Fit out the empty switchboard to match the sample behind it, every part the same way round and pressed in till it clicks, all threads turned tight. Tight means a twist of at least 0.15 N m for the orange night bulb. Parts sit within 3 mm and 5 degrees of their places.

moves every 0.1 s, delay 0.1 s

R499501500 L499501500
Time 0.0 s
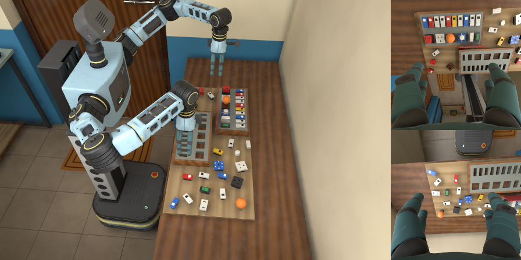C549 R491703419500600500512500599112t519434631i519566631m481566631r481434631e433661371 L523696521500600500488500401112t519566631i519434631m481434631r481566631e468655573

R495501510
R488501524
R483500537
R479500545
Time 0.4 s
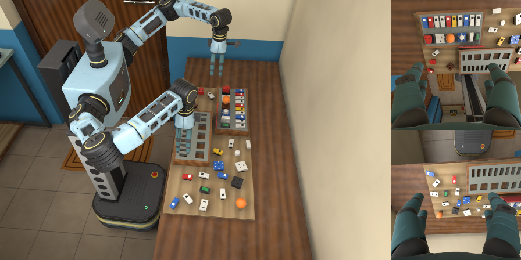C549 R489704425500600500512500599112t519434631i519566631m481566631r481434631e435660372 L523696521500600500488500401112t519566631i519434631m481434631r481566631e468655572

R478500548
R478501549
R481501539
R487501525
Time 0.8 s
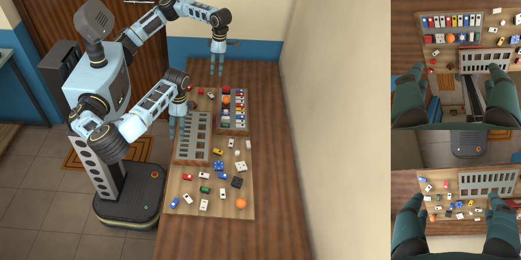C549 R483703438500600499512501599112t519434631i519566631m481566631r481434631e438657375 L523696521500600500488500401112t519566631i519434631m481434631r481566631e468655572

R493501512
hold
L499500500
hold
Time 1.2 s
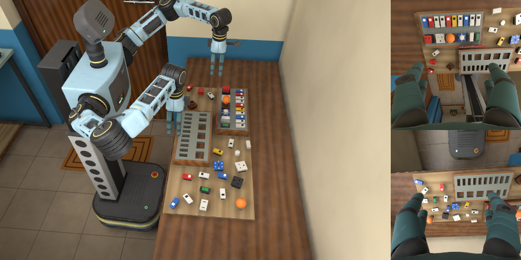C549 R480704442500600500512500599112t519434631i519566631m481566631r481434631e440656378 L523696521500600500488500401112t519566631i519434631m481434631r481566631e468655572

hold
R499500500
hold
R499496500e499493501 L499496500e500496500
R499489500e499486501 L499489500e500489500
R499480500e499478501 L498480500e500480500
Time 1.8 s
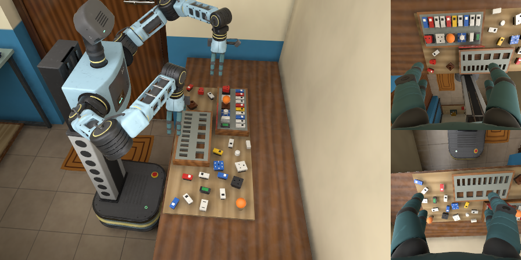C549 R481703442500600500512500599112t519434631i519566631m481566631r481434631e440656378 L523695521500600500488500401112t519566631i519434631m481434631r481566631e468655572

R499472500e500473501 L498472500e500474499
R499467500e500470501 L498467500e500470498
R499468500e500470501 L499467500e500470499
R499469500e500470501 L499468500e500470499
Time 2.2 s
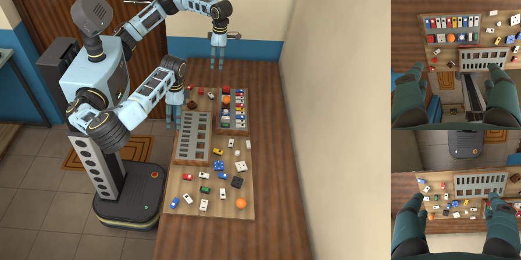C549 R481694442500600500512500599112t519434631i519566631m481566631r481434631e439648378 L523686521500600500488500401112t519566631i519434631m481434631r481566631e468647572

R498471500e500471500 L499471500e500471500
R498471500e500471500 L499471500e500471500
R498472500e500471500 L499472500e500471500
R499472500e500471500 L499472500e500471500
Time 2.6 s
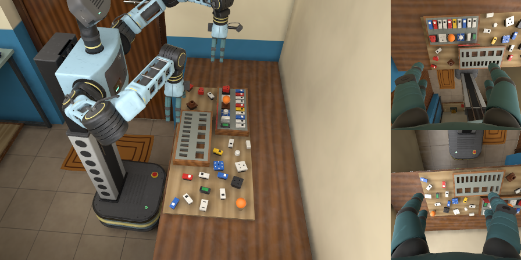C549 R480684442500600500512500599112t519434631i519566631m481566631r481434631e439639378 L523676521500600500488500401112t519566631i519434631m481434631r481566631e468638572

R499472500e500471500 L499472500e500471500
R499475500e501472500 L499475500e500472501
R499482501e501476499 L499481500e500476502
R499490500
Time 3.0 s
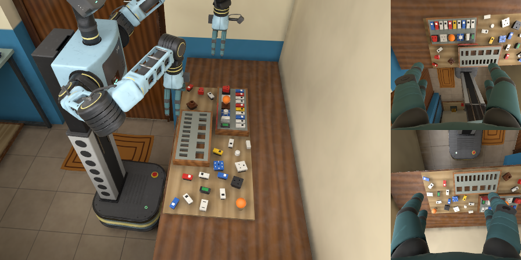C549 R480675442500600500512500599112t519434631i519566631m481566631r481434631e439628378 L523667521500600500488500401112t519566631i519434631m481434631r481566631e468627572

R499496500
hold
hold
L498500500
B500499497
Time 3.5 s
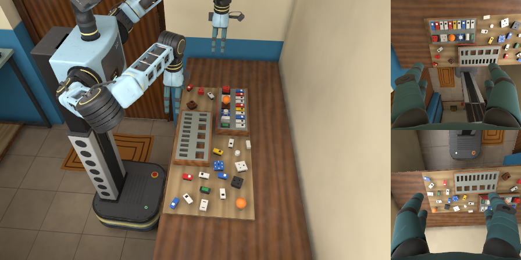C549 R481674442500600500512500599112t519434631i519566631m481566631r481434631e439626378 L523666521500600500488500401112t519566631i519434631m481434631r481566631e468625572

B500498490
B501496482
B502494473
B502491464
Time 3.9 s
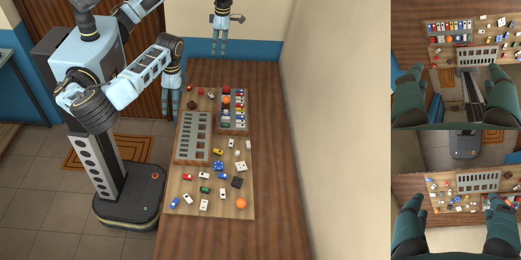C549 R478674436500600500517500599112t519434631i519566631m481566631r481434631e434626374 L525666513500600500483500401112t519566631i519434631m481434631r481566631e472625567

B502490456
L498500499 B502488448
B502486441
B502485436
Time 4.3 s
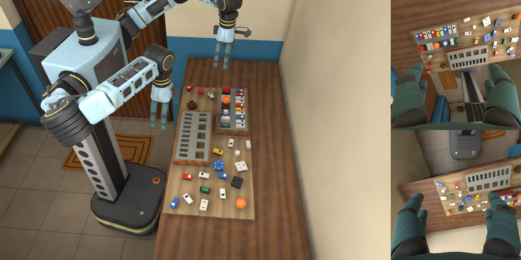C549 R470674418500600500532500595112t519434631i519566631m481566631r481434631e417626363 L527666487500600500468500405112t519566631i519434631m481434631r481566631e484625548

B503484431
B503483426
B503482422
B503481420
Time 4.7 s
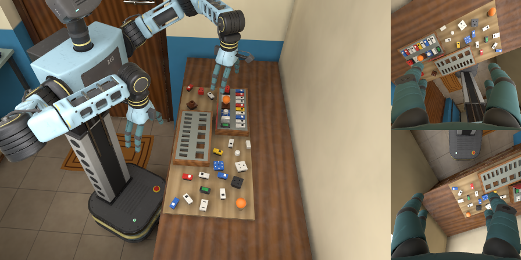C549 R456674398500600500549500587112t519434631i519566631m481566631r481434631e397626355 L525666455500600500451500413112t519566631i519434631m481434631r481566631e493625527

B503481418
B503481418
B503481418
B503481420
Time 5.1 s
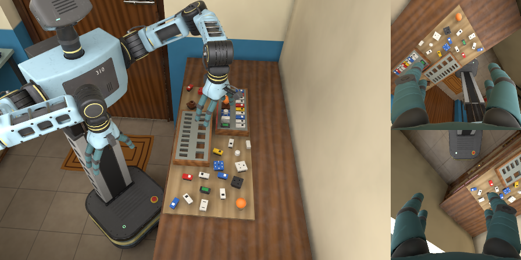C549 R429674373500600500571500570112t519434631i519566631m481566631r481434631e356626349 L511666409500600500429500430112t519566631i519434631m481434631r481566631e500625484

B503482422
B503483425
B502484429
B502485435
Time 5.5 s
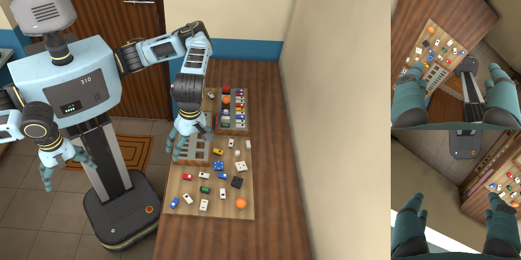C549 R402674360500600500585500552112t519434631i519566631m481566631r481434631e326626353 L490666376500600500415500448112t519566631i519434631m481434631r481566631e496625451

B502486441
B503487448
B502489455
B502492463
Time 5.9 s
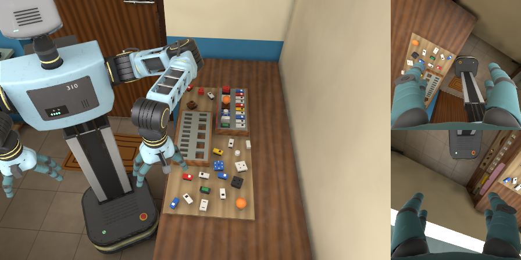C549 R383674355500600500592500539112t519434631i519566631m481566631r481434631e310626357 L473666358500600500408500461112t519566631i519434631m481434631r481566631e491625434

B501494471
B501495480
B501497489
hold
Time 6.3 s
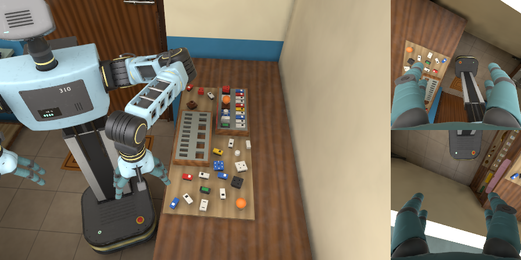C549 R373674353500600500595500532112t519434631i519566631m481566631r481434631e298626363 L463666349500600500405500468112t519566631i519434631m481434631r481566631e486625421

hold
hold
hold
hold
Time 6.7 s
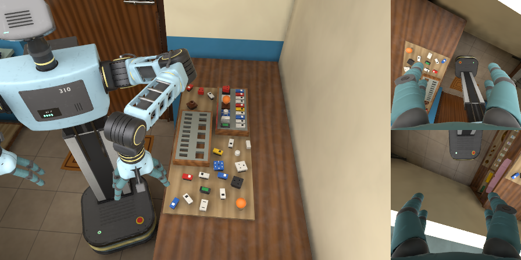C549 R373674353500600500595500532112t519434631i519566631m481566631r481434631e298626363 L463666349500600500405500468112t519566631i519434631m481434631r481566631e486625421

hold
hold
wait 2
L498501501
L494503500500502501500
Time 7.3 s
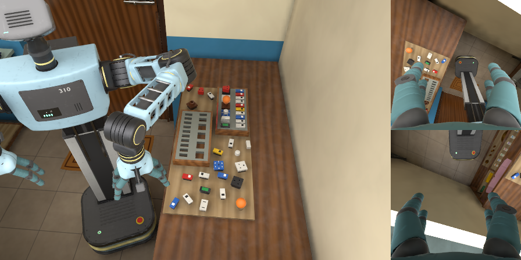C549 R373674353500600500595500532112t519434631i519566631m481566631r481434631e298626363 L463666349500600500405500468112t519566631i519434631m481434631r481566631e486625421

L488506499500504501500e499506494
L481509498500506502500e499511490
L473513498501509504500e499516486
L466516497501511505500e498520483
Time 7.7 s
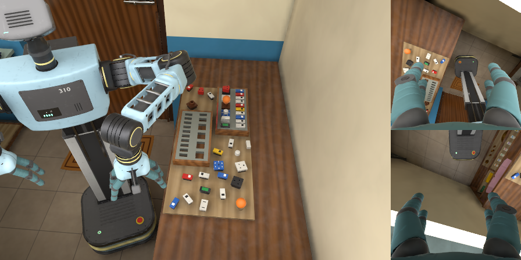C549 R373674353500600500595500532112t519434631i519566631m481566631r481434631e298626363 L459668348499600500404499472112t519566631i519434631m481434631r481566631e485628418

L459518498500513507500e498526481
L453520499500515509500e497531479
L448520500499516512500e497537479
L445519502498516515500e496545478
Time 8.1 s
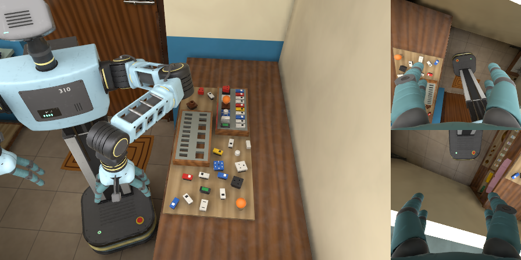C549 R373674353500600500595500532112t519434631i519566631m481566631r481434631e298626363 L448673347493600501401493484112t519566631i519434631m481434631r481566631e485634413

L443516504497516518500e496552481
L445513505497514521500e494560483
Re500500500 L449509506496512525500e492565486
L457505506495509528500e490570491
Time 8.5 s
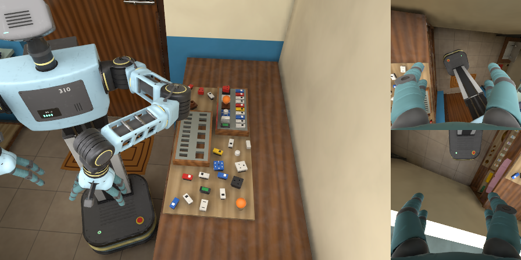C549 R373674353500600500595500532112t519434631i519566631m481566631r481434631e298626363 L430678347476597502403476502112t519566631i519434631m481434631r481566631e483648407

L468502505494505530500e489575499
L482501503494499532500e487579507
L498502500495493534500e483582515
L516507498497486534500e481583525
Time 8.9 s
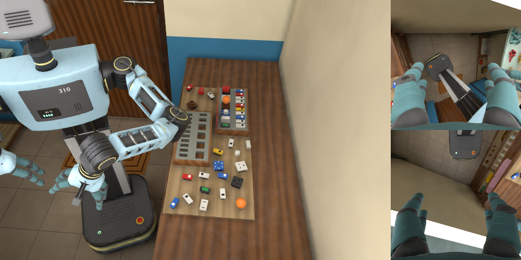C549 R373674353500600500595500532112t519434631i519566631m481566631r481434631e298626363 L417678348444583497417445512112t519566631i519434631m481434631r481566631e479677406

L536516497499479533500e478582535
L555529499501473531500e475579546
L572544505504467529500e472574556
L586560515508462525500e470567565
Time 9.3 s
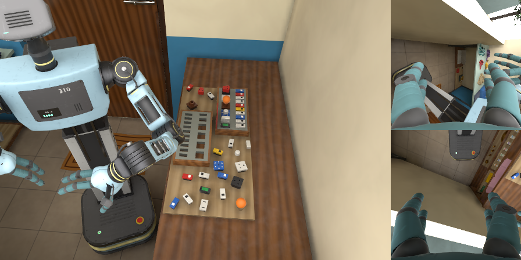C549 R373674353500600500595500532112t519434631i519566631m481566631r481434631e298626363 L428682347421558480441419498112t519566631i519434631m481434631r481566631e472702418

L597576530513457520500e467559574
L603590550517454515500e466549580
L604599573522452510500e464538586
L601603597526452506500e463527589
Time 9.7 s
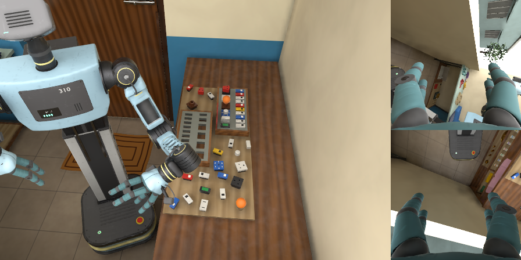C549 R373674353500600500595500532112t519434631i519566631m481566631r481434631e298626363 L453701353423543454467410471112t519566631i519434631m481434631r481566631e464717436

L595599620530453501500e463515589
L585590641534455497500e463503588
L573576657536457494500e464493585
L560557667538460492500e465484581
